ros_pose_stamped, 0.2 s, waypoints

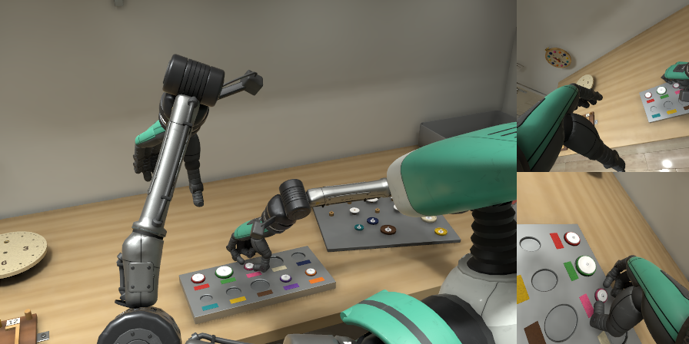R 601 76 859, 0 1 -100, 94 34 1, 13, tips 18 27 109, 17 68 110, 6 43 74, -10 40 66, -22 39 59. L 466 285 1185, 0 0 -100, -100 0 0, 96, tips 15 12 123, 21 -106 124, 4 -106 125, -13 -107 122, -28 -104 102. Base. Camera -242 613 1578, 75 -50 -44, -57 -82 -3
right_pose: {position: {x: 0.6014, y: 0.0760, z: 0.8586}, orientation: {x: -0.575, y: -0.818, z: -0.007, w: 0.003}}
right_gripper: {position: 0.0134}
right_thumb: {thumb_x: 0.0180, thumb_y: 0.0272, thumb_z: 0.1090}
right_index: {index_x: 0.0169, index_y: 0.0676, index_z: 0.1101}
right_middle: {middle_x: 0.0063, middle_y: 0.0435, middle_z: 0.0744}
right_ring: {ring_x: -0.0100, ring_y: 0.0401, ring_z: 0.0662}
right_little: {little_x: -0.0217, little_y: 0.0389, little_z: 0.0594}
left_pose: {position: {x: 0.4664, y: 0.2847, z: 1.1849}, orientation: {x: -0.707, y: 0.707, z: -0.001, w: 0.000}}
left_gripper: {position: 0.0960}
left_thumb: {thumb_x: 0.0150, thumb_y: 0.0120, thumb_z: 0.1231}
left_index: {index_x: 0.0211, index_y: -0.1057, index_z: 0.1242}
left_middle: {middle_x: 0.0040, middle_y: -0.1062, middle_z: 0.1253}
left_ring: {ring_x: -0.0125, ring_y: -0.1069, ring_z: 0.1215}
left_little: {little_x: -0.0281, little_y: -0.1044, little_z: 0.1022}
base: {forward: 0.0000, left: 0.0000, turn_left: 0.000}

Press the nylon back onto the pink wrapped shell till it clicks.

right_pose: {position: {x: 0.6016, y: 0.0750, z: 0.8650}, orientation: {x: -0.576, y: -0.817, z: -0.003, w: 0.003}}
right_gripper: {position: 0.0309}
right_thumb: {thumb_x: 0.0174, thumb_y: 0.0151, thumb_z: 0.1098}
right_index: {index_x: 0.0148, index_y: 0.0798, index_z: 0.1104}
right_middle: {middle_x: 0.0063, middle_y: 0.0435, middle_z: 0.0749}
right_ring: {ring_x: -0.0101, ring_y: 0.0404, ring_z: 0.0661}
right_little: {little_x: -0.0214, little_y: 0.0390, little_z: 0.0594}
left_pose: {position: {x: 0.4673, y: 0.2845, z: 1.1851}, orientation: {x: -0.707, y: 0.707, z: -0.001, w: 0.000}}
base: {forward: -0.0001, left: -0.0001, turn_left: 0.000}
